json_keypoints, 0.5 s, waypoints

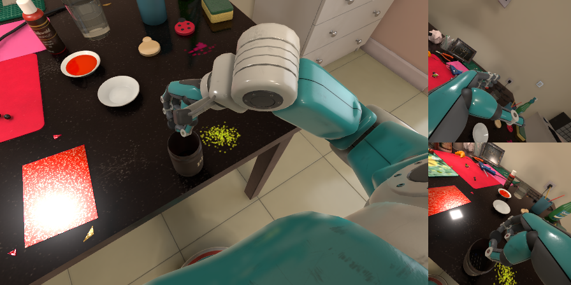R 299 -72 113, -4 43 -90, 99 13 2, 7, tips 11 18 72, 12 41 73, 4 29 44, -6 28 40, -14 27 36. L 364 119 308, 53 -84 15, -85 -53 5, 63, tips 10 8 81, 14 -69 82, 3 -70 83, -8 -70 80, -19 -69 68. Camera 111 -32 385, 43 -24 -87, -49 -87 0
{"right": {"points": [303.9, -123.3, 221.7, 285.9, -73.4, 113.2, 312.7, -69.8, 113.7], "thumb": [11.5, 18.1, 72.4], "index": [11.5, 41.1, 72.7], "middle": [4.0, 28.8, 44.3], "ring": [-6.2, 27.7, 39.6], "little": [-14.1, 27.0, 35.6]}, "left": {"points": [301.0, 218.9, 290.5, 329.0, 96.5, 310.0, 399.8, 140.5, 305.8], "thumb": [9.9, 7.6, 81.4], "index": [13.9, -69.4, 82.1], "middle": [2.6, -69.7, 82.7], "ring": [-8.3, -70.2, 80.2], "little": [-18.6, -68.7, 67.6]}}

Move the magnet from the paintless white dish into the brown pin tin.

{"right": {"points": [299.2, -120.3, 208.9, 274.6, -78.9, 98.5, 293.4, -72.0, 98.8], "thumb": [12.1, 22.3, 70.6], "index": [12.3, 37.6, 71.5], "middle": [3.9, 28.8, 43.8], "ring": [-6.2, 27.3, 39.0], "little": [-14.0, 27.0, 35.7]}}
